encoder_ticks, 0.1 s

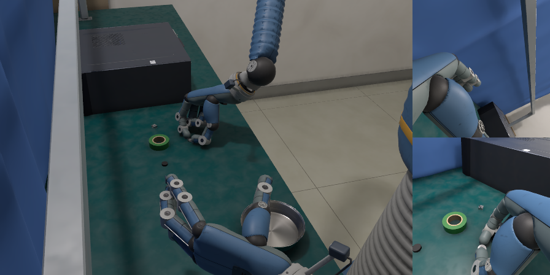R joints 84 56 49 109 17 64 -16, 658 -447 2, 38 22 -90, 47 -88 -1, 2, tips 30 54 176, 33 92 179, 11 72 103, -19 68 92. L joints 81 29 43 77 78 -57 -79, 707 18 219, -17 -98 7, -98 17 -3, 154, tips 26 17 196, 37 -167 199, 7 -168 200, -22 -169 194. Torso joints 337. Camera 896 604 765, -22 -79 -57, -97 26 1
3005,2682,2603,3283,2242,2772,1861,2,30,54,176,33,92,179,11,72,103,-19,68,92,2974,2383,2540,2928,2932,1400,1150,154,26,17,196,37,-167,199,7,-168,200,-22,-169,194,337

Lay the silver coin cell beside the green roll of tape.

3005,2682,2602,3282,2242,2771,1860,3,30,52,176,33,94,179,11,72,105,-19,67,93,2974,2383,2540,2928,2932,1400,1149,154,26,17,196,37,-167,199,7,-168,200,-22,-169,194,337
